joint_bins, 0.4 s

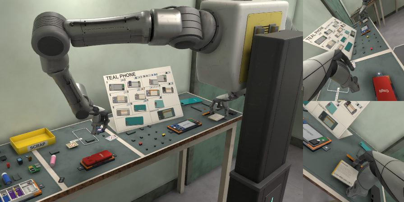R joints -5 73 -63 113 -27 -38 102, 356 -391 18, 2 0 -100, 100 2 2, 71, tips 12 8 134, 25 94 136, 6 95 135, -11 43 72. L joints 64 75 -121 107 11 8 45, 473 315 96, 0 0 -100, -35 94 0, 10, tips 17 -32 122, 18 -70 124, 7 -47 80, -11 -43 72. Torso joints 900. Base. Camera -518 901 697, 69 -62 -37, -66 -75 2

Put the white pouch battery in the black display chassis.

129 128 127 127 127 128 129 156 129 131 128 128 125 128 128 124 128 128 128 128 128 128 128 128 128 128 128 25 128 128 128 128 128 128 128 128 128 128 128 128 128 128 128 128
